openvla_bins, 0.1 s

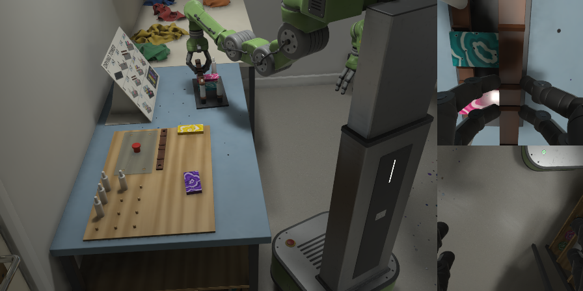R 596 -265 1800, 5 81 58, -88 31 -36, 126, tips 18 -74 147, 18 74 147, -18 74 147, -18 -74 147. L -84 -335 1782, 5 82 58, -99 11 -7, 19, tips 18 17 146, 18 -18 146, -18 -18 146, -18 17 146. Base. Camera 887, -5 -81 -58

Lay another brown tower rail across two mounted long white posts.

128 128 128 128 128 128 255 128 128 128 128 128 128 128 128 128 128 128 128 128 129 128 128 128 128 9 128 128 128 128 128 128 128 128 128 128 128 128 128 128 128
